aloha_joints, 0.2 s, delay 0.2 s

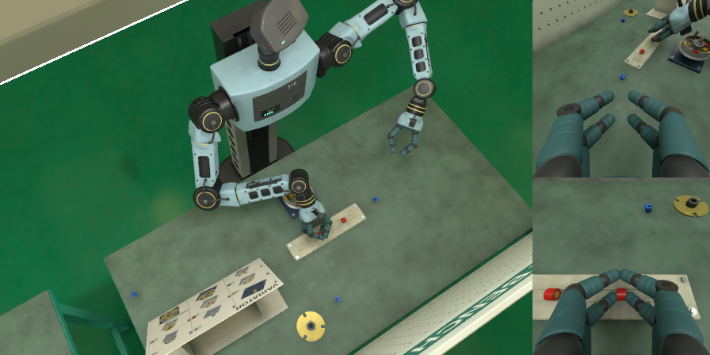R joints 30 27 -59 114 0 -84 152, 506 -73 36, 70 -1 -71, 0 -100 1, 0, tips 19 -8 128, 19 5 127, -19 13 130, -19 -13 130. L joints 27 109 -51 123 150 -32 12, 415 302 138, 43 -62 -65, -82 -57 0, 17, tips 18 16 131, 19 -17 131, -19 -16 131, -19 17 131. Torso joints 685. Base. Camera 760 -418 1463, -35 19 -92, 52 85 -2
[0.478, 1.904, -0.894, 2.143, 2.617, -0.555, 0.212, 0.15, 0.018, 0.016, 0.131, 0.019, -0.017, 0.131, -0.019, -0.016, 0.131, -0.019, 0.017, 0.131, 0.520, 0.470, -1.032, 1.998, -0.001, -1.469, 2.657, 0.00, 0.019, -0.008, 0.128, 0.019, 0.005, 0.127, -0.019, 0.013, 0.130, -0.019, -0.013, 0.130, 0.685, 0.000, 0.000, 0.000]

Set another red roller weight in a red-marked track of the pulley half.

[0.479, 1.907, -0.892, 2.144, 2.618, -0.557, 0.214, 0.16, 0.018, 0.017, 0.131, 0.019, -0.017, 0.131, -0.019, -0.016, 0.131, -0.019, 0.016, 0.131, 0.544, 0.485, -1.032, 2.033, 0.032, -1.492, 2.645, 0.02, 0.019, -0.012, 0.130, 0.019, 0.011, 0.129, -0.019, 0.010, 0.129, -0.019, -0.009, 0.129, 0.684, 0.000, 0.000, 0.000]
